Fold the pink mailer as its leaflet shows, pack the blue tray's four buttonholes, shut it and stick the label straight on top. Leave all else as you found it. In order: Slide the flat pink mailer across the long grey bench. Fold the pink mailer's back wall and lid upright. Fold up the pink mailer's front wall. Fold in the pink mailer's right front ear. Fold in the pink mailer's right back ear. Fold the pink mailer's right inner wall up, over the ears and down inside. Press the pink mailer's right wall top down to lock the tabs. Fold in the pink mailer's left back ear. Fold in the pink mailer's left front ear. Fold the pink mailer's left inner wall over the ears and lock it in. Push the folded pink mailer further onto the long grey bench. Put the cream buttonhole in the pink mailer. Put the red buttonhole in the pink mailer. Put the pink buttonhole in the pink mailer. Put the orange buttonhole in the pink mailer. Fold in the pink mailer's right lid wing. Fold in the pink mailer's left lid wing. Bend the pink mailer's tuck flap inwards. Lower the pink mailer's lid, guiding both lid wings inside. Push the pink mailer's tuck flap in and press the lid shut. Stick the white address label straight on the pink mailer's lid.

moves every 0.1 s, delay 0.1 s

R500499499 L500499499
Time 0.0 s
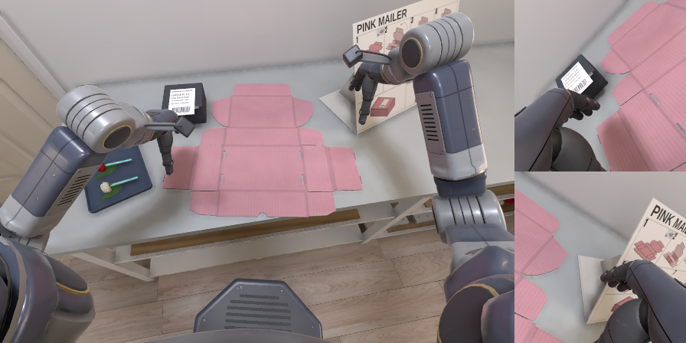C558 R566600365500600500506500600096t515488623i521606624m504606625r487607622l472604602e596599289 L455609336500600500494500400096t515512623i521394624m504394625r487393622l472396602e397601276

B497498503
B489491509
B478482518
B467474526
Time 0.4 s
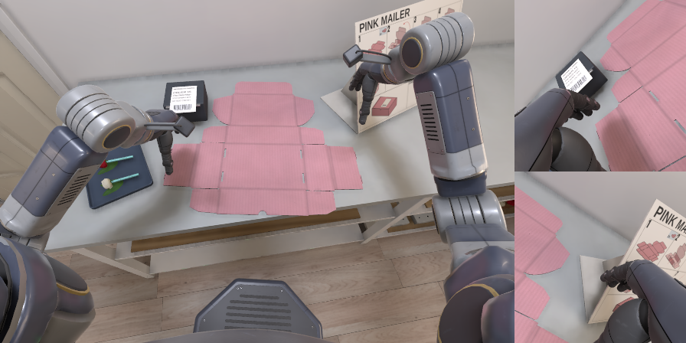C558 R566600364500600499506501600096t515488623i521606624m504606625r487607622l472604602e597599288 L456609335500600499494499400096t515512623i521394624m504394625r487393622l472396602e398600277

B460468531
B456463535
B454461537
B455463537
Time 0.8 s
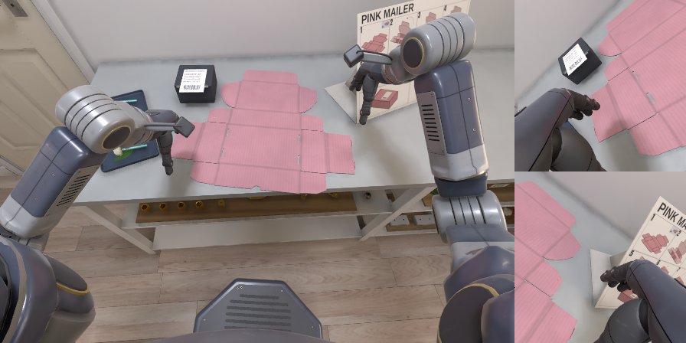C557 R566599364500600500506500600096t515488623i521606624m504606625r487607622l472604602e596599291 L455609336500600500494500400096t515512623i521394624m504394625r487393622l472396602e396601281

B460467534
B466472528
B474479520
B485488512
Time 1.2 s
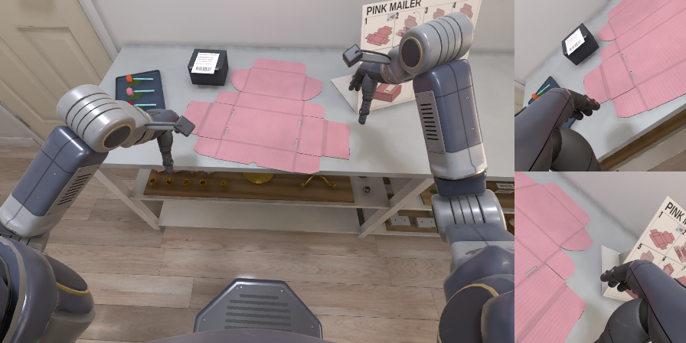C557 R565600365500600500506500600096t515488623i521606624m504606625r487607622l472604602e595599291 L455609337500600500494500400096t515512623i521394624m504394625r487393622l472396602e396601280

hold
hold
hold
hold
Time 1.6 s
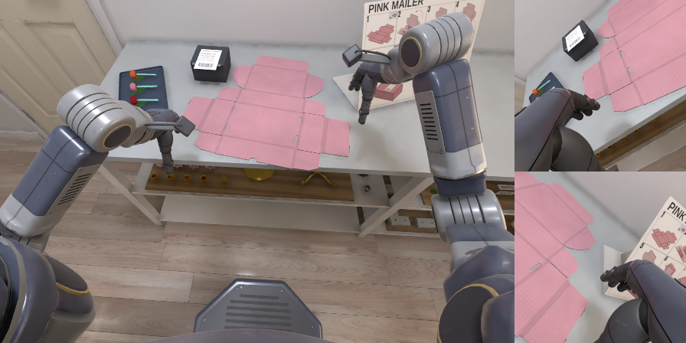C558 R566600365500600499506501600096t515488623i521606624m504606625r487607622l472604602e596599289 L455609336500600500494500400096t515512623i521394624m504394625r487393622l472396602e398601276

L501498496
hold
hold
hold
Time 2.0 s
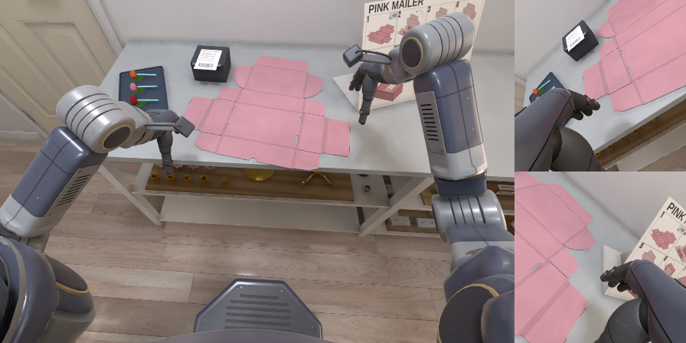C557 R565600365500600500506500600096t515488623i521606624m504606625r487607622l472604602e596599289 L455609336500600500494500400096t515512623i521394624m504394625r487393622l472396602e397601277

hold
hold
Le505505501
Le516518501
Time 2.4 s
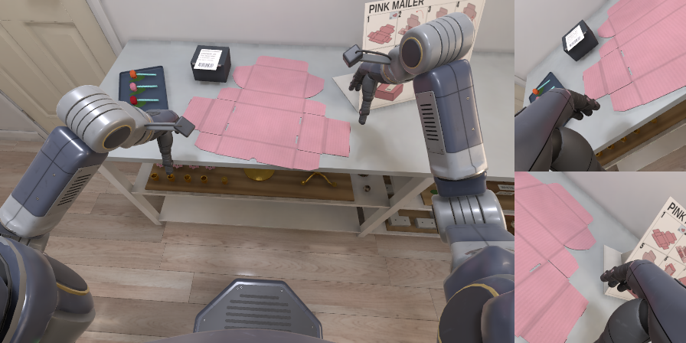C558 R565600365500600499506501600096t515488623i521606624m504606625r487607622l472604602e596599289 L455609336500600500494500400096t515512623i521394624m504394625r487393622l472396602e397601276

Le527527501
Le531528501
Le532524501
Le531521501
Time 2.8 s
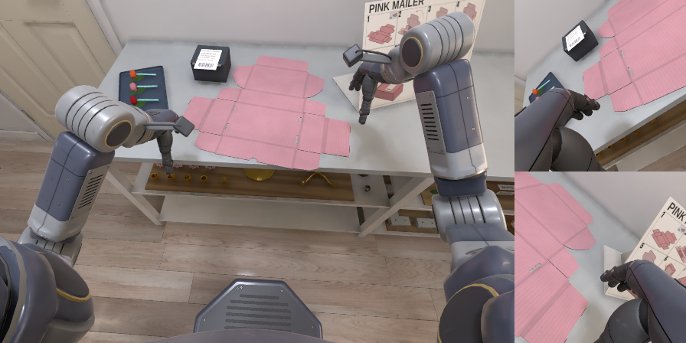C558 R565600365500600500506501600096t515488623i521606624m504606625r487607622l472604602e596599289 L455609336500600500494500400096t515512623i521394624m504394625r487393622l472396602e407610276

Le531518501
Le530516501
Le526512501
hold
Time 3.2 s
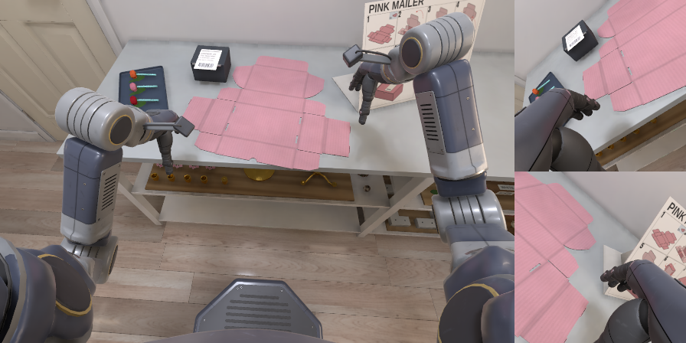C558 R565600365500600500506500600096t515488623i521606624m504606625r487607622l472604602e596599289 L455609336500600500494500400096t515512623i521394624m504394625r487393622l472396602e420619277

hold
hold
Re496503501
Re486509503
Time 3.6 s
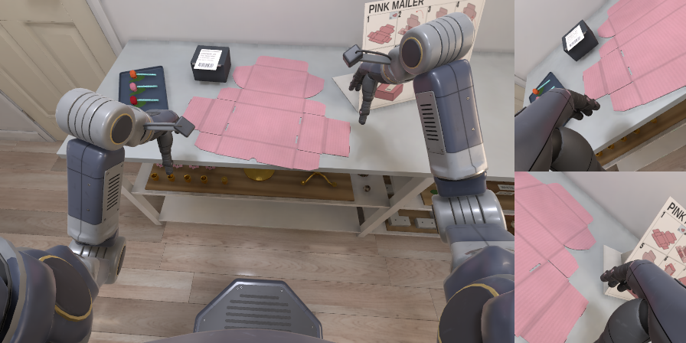C558 R566600365500600500506500600096t515488623i521606624m504606625r487607622l472604602e596599289 L455609336500600500494500400096t515512623i521394624m504394625r487393622l472396602e424620277

Re478513504
Re475513505
Re474512505
Re474511505
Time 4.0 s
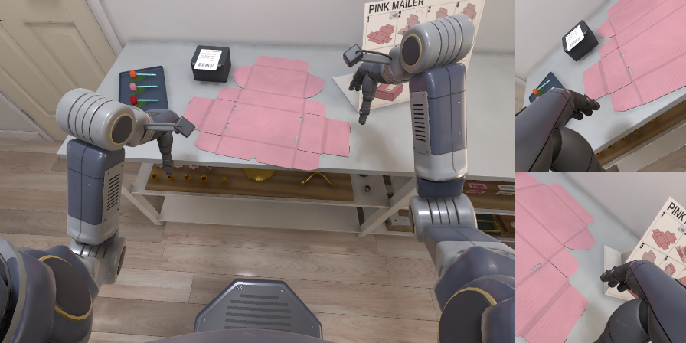C558 R565600365500600500506501600096t515488623i521606624m504606625r487607622l472604602e588604291 L455609336500600500494500400096t515512623i521394624m504394625r487393622l472396602e424620277

Re475509504
hold
Re493502501
hold
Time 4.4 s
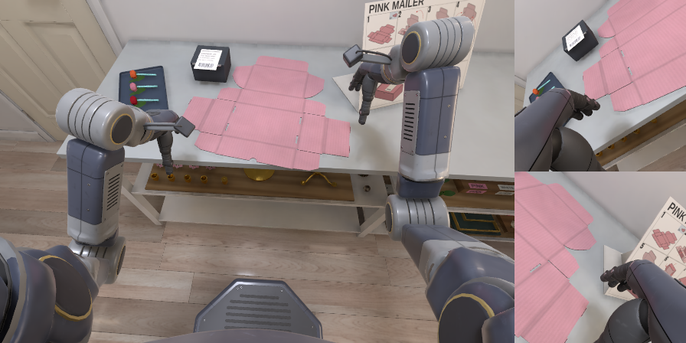C558 R565600365500600500506500600096t515488623i521606624m504606625r487607622l472604602e579608292 L455609336500600500494500400096t515512623i521394624m504394625r487393622l472396602e424620277

hold
R500506503499501499500 L500503514500502501500
R498514507499501498500 L501506531499504502500
R496521511498502498500 L502509543499505502500
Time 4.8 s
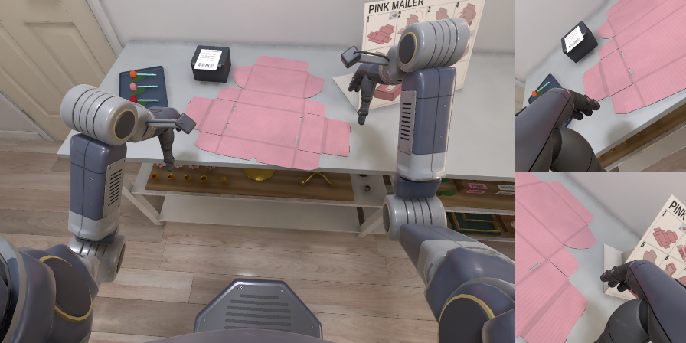C557 R565602366501600499507501600096t515488623i521606624m504606625r487607622l472604602e578608292 L455610341499600499492499400096t515512623i521394624m504394625r487393622l472396602e423620278

R496524514498502497500 L502511548499506502500
R496527514498502497500 L502511550500506502500
R496528514498503497500 L502510551500506503500
R496527514497503497500 L502510552500506503500
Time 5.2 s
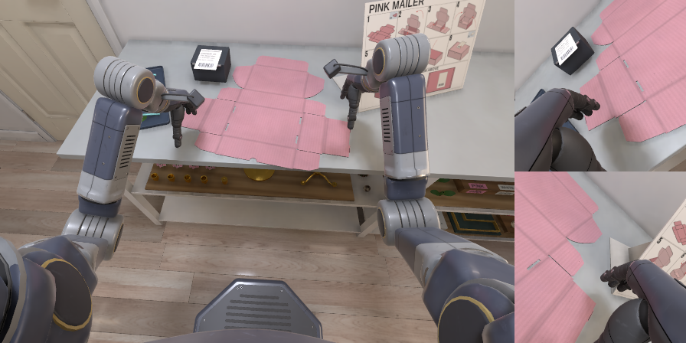C558 R564613372505600495510505599096t515488623i521606624m504606625r487607622l472604602e576610291 L456615361496600497484496401096t515512623i521394624m504394625r487393622l472396602e422614287

R496527514497502497500 L502511552500506502500
R497526512499502497500 L502511551500506502500
R499525509500501498500 L502510551500507503500
R500522506 L502510551500507503500
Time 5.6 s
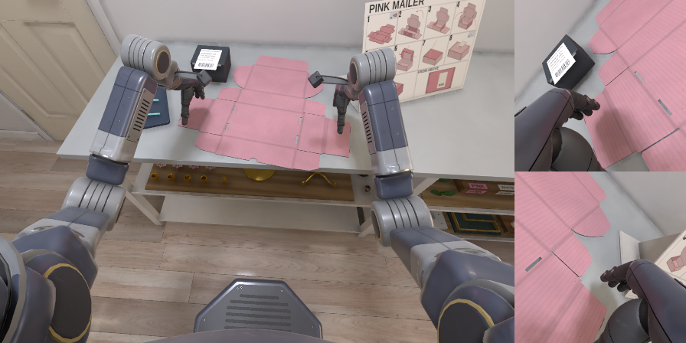C558 R563625377509599491514508599096t515488623i521606624m504606625r487607622l472604602e573611291 L457620384491599495475493404096t515512623i521394624m504394625r487393622l472396602e424605298

R501519504 L502512549501506502500
R501515502 L502520537501504502500
R500512501 L502527523e510491509
R500509499 L501526511
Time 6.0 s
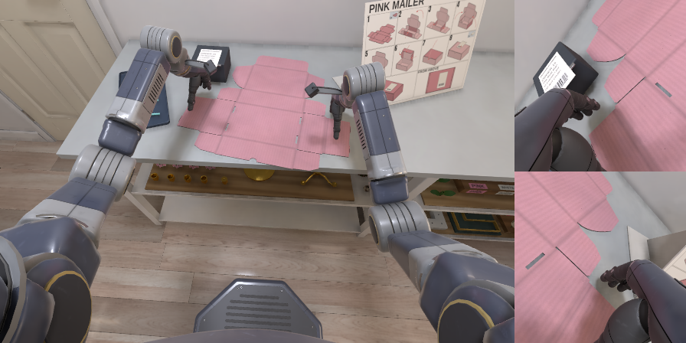C558 R563633379509599491514508599096t515488623i521606624m504606625r487607622l472604602e572612289 L458628402487599494468491406096t515512623i521394624m504394625r487393622l472396602e430595309

R500508499 L500520504
R500507499 L500516500
R500507499 L500512499
L500507498
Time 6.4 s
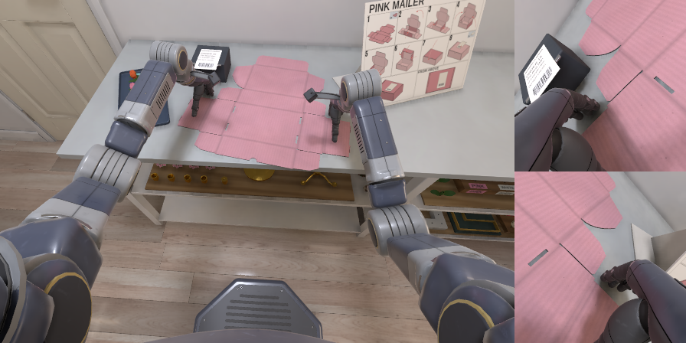C558 R563636380509599492514507599096t515488623i521606624m504606625r487607622l472604602e572614288 L458636405487599496468492406096t515512623i521394624m504394625r487393622l472396602e432595310

L500506498
hold
hold
R500502492 L498503488498499500500
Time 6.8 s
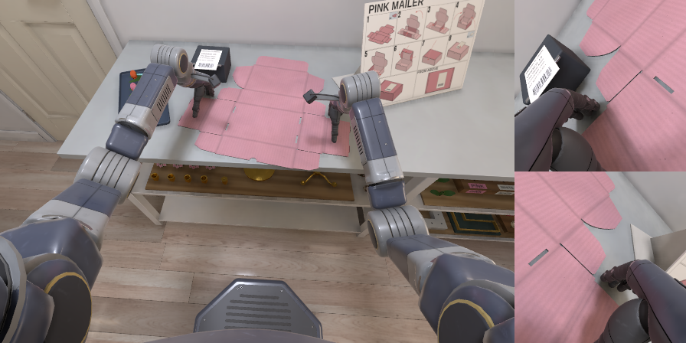C557 R563636380509599493514506599096t515488623i521606624m504606625r487607622l472604602e572614288 L458636406488599498468494406096t515512623i521394624m504394625r487393622l472396602e432596310

R500500486498499500500 L497501476498498500500m501499501
R501500481498497500500m501498501 L498500469498497500500
R502500480498496500500m501497501 L500500467498497500500
R504500480498496500500m501496501 L501501468498497501500m501504501
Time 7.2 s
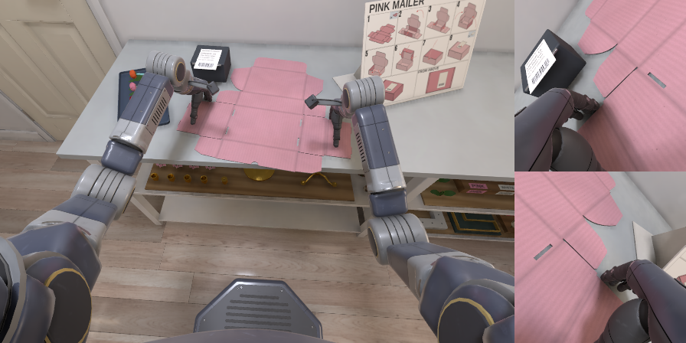C558 R563636374510599492511507599096t515488623i521606624m504609625r487607622l472604602e572616284 L457636396488599497471494405096t515512623i521394624m504391625r487393622l472396602e429602303

R505500480499496501500m500496501 L501501469498496501500
R505501480499495501500 L501501469498496500500m500504501
R505501481499495500500m500497501 L501501468498496500500
R504501481499496500500m500497501 L502502468498496500500e497512482
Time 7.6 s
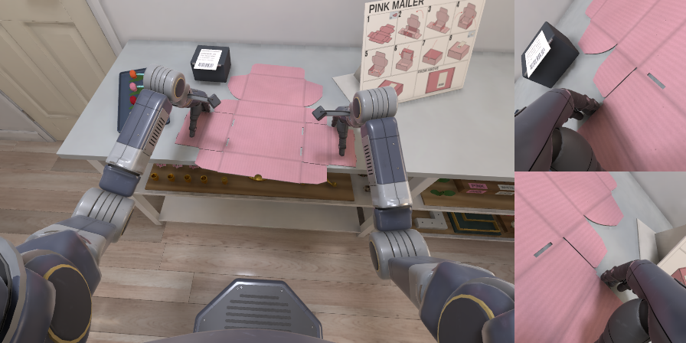C558 R565636366510599493504507600096t515488623i521606624m504607625r487607622l472604602e573620278 L458636383488599496476494403096t515512623i521393624m504393626r487393622l472396602e427610295

R504501482499497500500 L503502469498496500500i500502501
R502501483499498500500 L502502471
R501501485 L501502474498499500500m500503500
R500501491e503501497 L500502483
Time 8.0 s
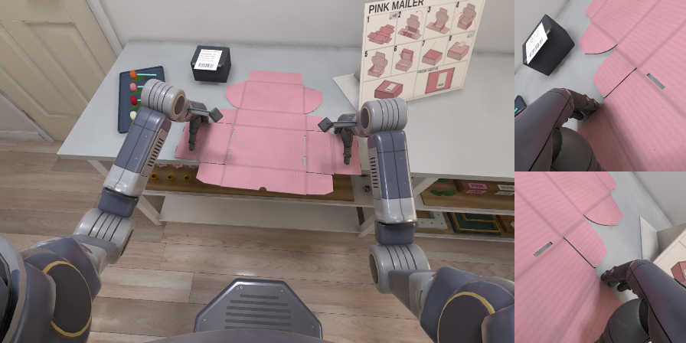C558 R566636360510599493500507600096t515488623i521606624m504607626r487607622l472604602e572623272 L459636371489599496480494402096t515512623i521394624m504393626r487393622l472396602e426616287

Rm499497500
hold
Ri500499500 Lm500501500
R499501498
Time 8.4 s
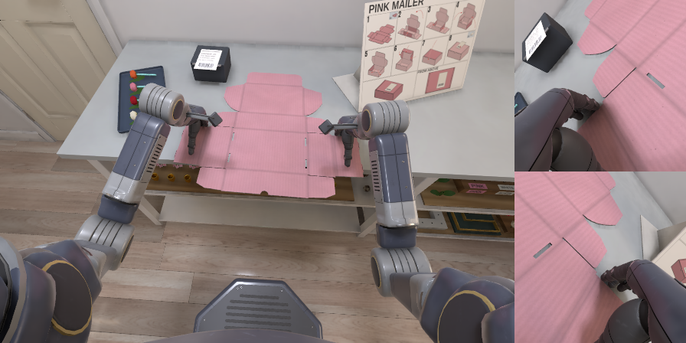C558 R566636358510599493500507600096t515488623i521606624m504606625r487607622l472604602e573624271 L458636369489599495481493402096t515512623i521394624m504395625r487393622l472396602e427618284

R497501494499501500500 L498501498499501501500i501502501
R496501491499502500500 L496501499499502501500
R497501493
R498501496m501499501 Lm500500501
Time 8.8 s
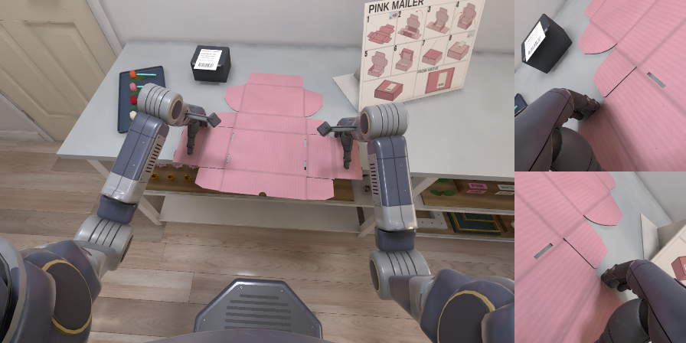C558 R565636356510599493502507600096t515488623i521606624m503606625r487607622l472604602e572624270 L458636369488599496479493402096t515512623i522394624m504395625r487393622l472396602e426618284

hold
Lm500499500
R499499500t500504501i500491502m501495500r500496500l500497502 L499500499t500496501i499505501m500504499r500504500l500503502
R498488502i500490502r500495500 L499488502498500499500t500489501i499512501m500511499r500512500l500509505
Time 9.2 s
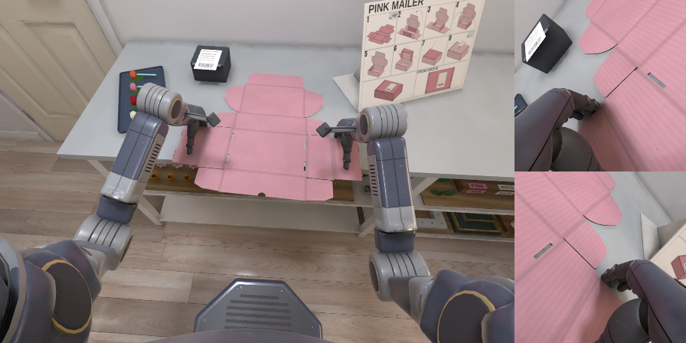C557 R565636356510599493502507600096t515488623i521606624m503606625r487607622l472604602e572625269 L458636369488599496479493402096t515512623i522395624m504395626r487393622l472396602e426618284

R496477503500499501500t500506501i500495501r500495500l500497502 L498476506497499496500t500488501i499512501m500512500r500512500
R489477499505496502500t500507501i500501500m500495500r500495500l500496502 L497478508496497491500t500489500i500508499m500506500r500511500l501509504
R481483495510493504500t500506500i500503500m500495500r500495500 L496487509495495486500t500495500i500501499m500505500r500505500l501503501
R477489492512491505500t500505500m500495500r500495500l500497501 L495491509495494484500t500499500m500501500r500504500l500503501
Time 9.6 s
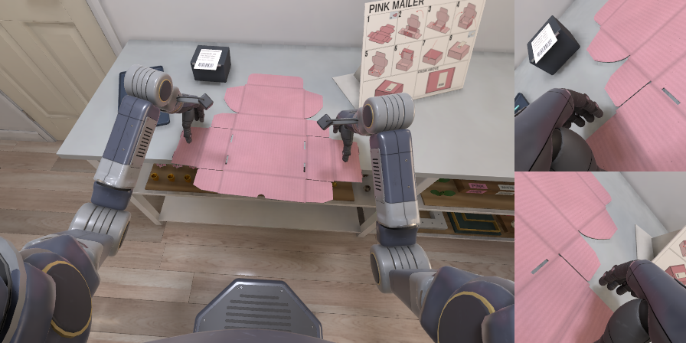C558 R561629356508600498498502600088t515496625i521599625m504599625r488599622l472599605e573623272 L457629371498600490481490402075t515498624i521409626m504407625r488408622l472406608e425614289

R476492492512491505500t500504500m500495500r500495500 L494492510494494484500t500494500i500503500m500503500
R475494491512490505500t500505500m500495500r500495500 L495492510494494484500t500498500i500503500m500502500r500501500
R476494491512490505500m500495500r500495500l501494503 L496492510494494484500t500494500i500503500
R476493491512491505500t500504500m500495500r500495500l501486504 L495492509495495484500t500501500i500501500
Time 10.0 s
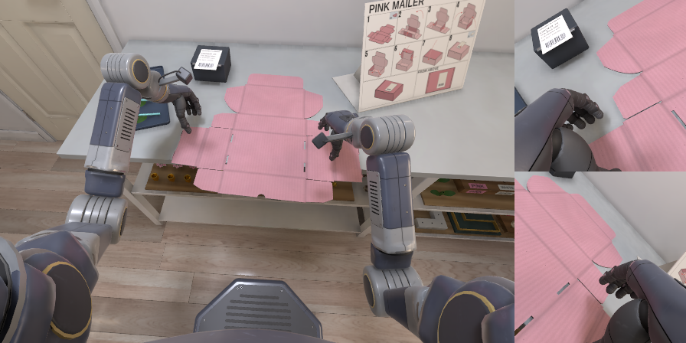C558 R550625354500599517484484597080t515502625i521600626m504593625r488593622l472597606e569627263 L456625376523596482487485402069t515494624i521411625m504410625r488410622l473411609e425611293

R476493490512491505500t500504500m500495500r500495500 L495493509495495484500t500502500i500499500
R476494490512490505500t500504500m500495500r500495500l500493501 L495494509494494484500i500499500
R476494490512490505500t500504500m500495500r500495500l500497500 L496494509493493485500
R476494489512490505500t500504500m500495500r500495500l500497500 L498495509492492486500
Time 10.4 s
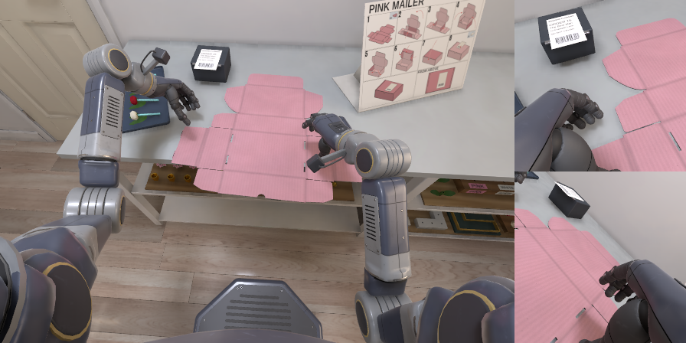C558 R539622351489594533472465589072t515507625i521600626m504587625r488586622l473583610e563630252 L455622380547585477491478403070t515495624i521410625m504410625r488410622l473411609e425608296

R476495488512491505500t500504500m500495500r500495500 L500497509491492488500
R474497487512492505500t500504500m500495500r500495500l500497500 L502499508489491490500
R470501485511492505500t500504500m500495500r500495500 L503500507488490491500
R469506483507494503500t500504500m500495500r500495500l500497500 L503500506487490492500
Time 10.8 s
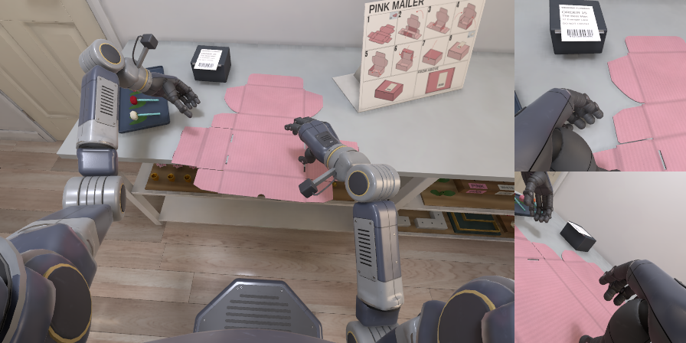C558 R527620346477585547464448577064t515511625i521600626m504580625r488580622l473579610e557631239 L455621384565571472498464407070t515496624i521410625m504410625r488410622l473411609e425604301

R469510483504497502500t500504500m500495500r500495500l500497500 L504501506487491492500
R471512483502498501500t500503500m500495500r500495500l500497500 L504501507487491492500
R473514483t500503500m500495500r500495500l500497500 L504500507487491492500
R475515484t500503500m500495500r500495500l500497500 L504500506487491493500
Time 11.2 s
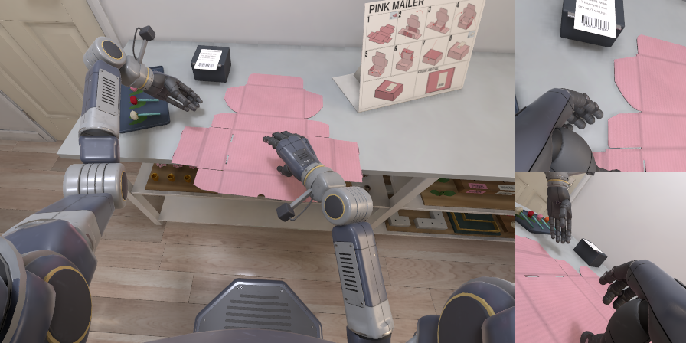C558 R514625339473582551461442572056t515516625i521600626m504574625r488574622l473576610e552630227 L457621387577556469505446416070t515496624i521410625m504410625r488410622l473411609e427599305

R478516485t500504500m500495500r500495500l500497500 L504501506487490493500
R485518487t500504500m500495500r500495500l500497500 L505501506487490492500
R492520490t500504500m500495500r500495500l500496500e493494484 L505501505488491492500
R498519493t500504500m500495500r500495500l500496500 L504500505488491492500
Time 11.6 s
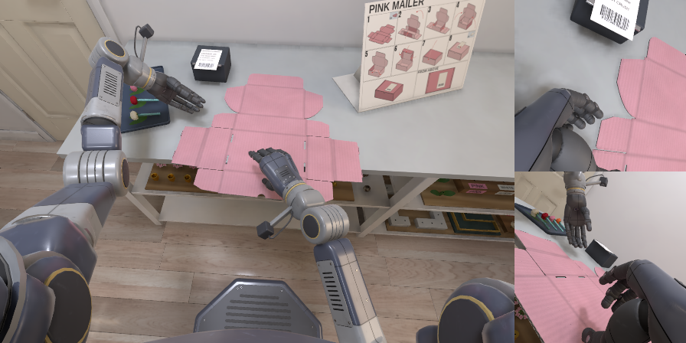C558 R505632333473582551461442572049t515520625i521600626m504567625r488567622l473572610e550627218 L460621390587540471509429430070t515496624i521410625m504410625r488410622l473411609e429595309

R501519494t500504500m500495500r500495500l500495500 L504501505488491493500
R501519494t500503500m500495500r500495500l500495500 L504500505490493494500
R502517495t500502500m500495500r500495500l500494500 L505500503492495495500
R502511496t500502500m500495500r500495500l500494500 L513501500496497497500
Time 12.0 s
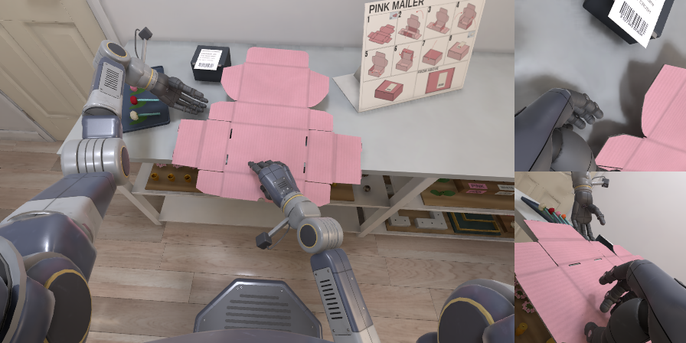C558 R505640331473582551461442572039t515527624i521600626m504561626r488561622l472566610e549625213 L461621393594526476508418444070t515496624i521410625m504410625r488410622l473411609e430590312

R502505497t500502501m500494500r500495500l500494500 L524501497498500498500
R502502497m500494500r500495500l500494499 L531502495499501498500
R502502497t500502501m500494500r500495500l500494499 L533502495499502497500e510509498
R502502497t500504500r500496500l500494500 L534503496499502497500e510506498
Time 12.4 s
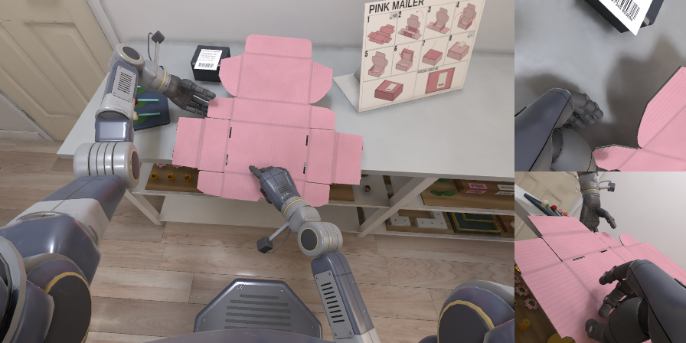C558 R506643330473582551461442572031t515531625i521600626m504554626r488555622l472558609e550624212 L472622392595521475505416447070t515496624i521410625m504410625r488410622l473411609e434592312

R501502497t500504500r500497500 L533502496499502497500
R501502497t499504500 L529502496
R502500497t500504500 L524502496499501498500
R502489501t500505500 L514500497
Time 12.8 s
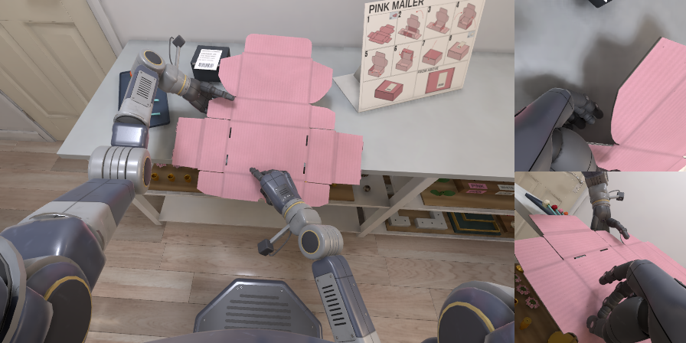C558 R506644329473582551461443572025t515536625i521600626m504551626r488551622l472553609e550624211 L485623391595517472500415448070t515496624i521410625m504410625r488410622l473411609e438595312

R501477507500501500500t500505500
R500471515498503499500t500505500
R499471522494504499500t500507498i500495501m500498499r500518500l500514500
R499479528492506498500t502520491i500487502m500494497l500518500
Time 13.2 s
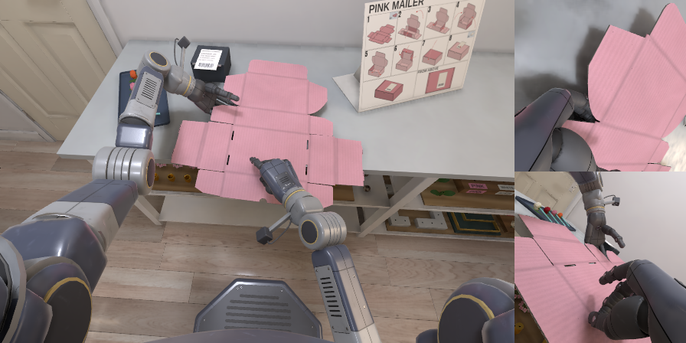C558 R506634334475583549463445575019t515542625i521600626m504551626r488551622l472553609e548626215 L487623390595516472499414448070t515496624i521410625m504410625r488410622l473411609e440596312

R499489529491508497500t500501500i500498500m500499500r500504500l500507500 Li500501500
R499494530490510496500t499496502i500501499l501493499
R500493532490511496500i500502499l501494500e539494586
R499491534490511497500i500499499r500494499l501494500e517486578
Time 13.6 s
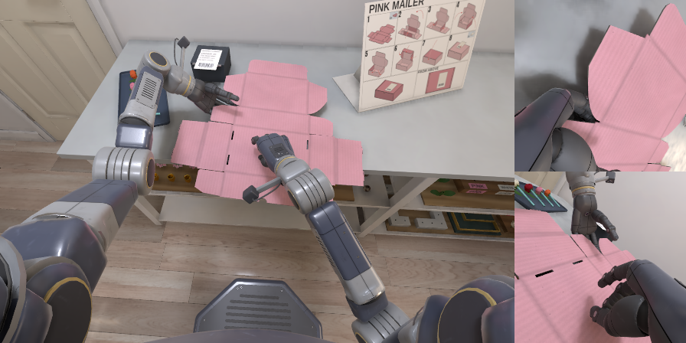C558 R506630346486591539470459586010t517547623i521595626m504549625r488560622l472561609e562631244 L487623390595516472499414448070t515496624i521411625m504410625r488410622l473411609e440596312

R496493533490510498500i500497500m500501500r500494499l500495500
R497500529490509497500i500497500r500494500l500494500
R499508520492506498500i500496500r500495500l500495500
R500513511494504499500 Li501500500
